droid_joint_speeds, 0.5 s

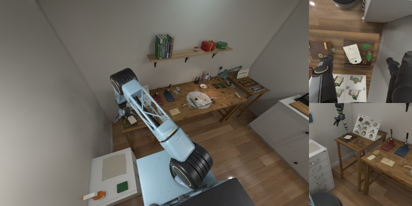R joints -25 65 -3 86 5 28 -71, 733 283 1044, 1 -1 -100, -1 100 -1, 152, tips 0 -93 176, 30 123 159, 0 90 178, -30 123 159. Torso joints 895. Base. Camera 15 180 2044, 63 -20 -75, -30 -95 0

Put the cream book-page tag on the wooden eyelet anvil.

[0.05, 0.06, 0.03, -0.10, -0.03, 0.06, -0.07, 0.13, 0.000, 0.028, -0.001, 0.000, 0.000, 0.000, 0.000, -0.030, -0.001, 0.000, 0.000, 0.000, 0.000, 0.000, 0.000, 0.000]
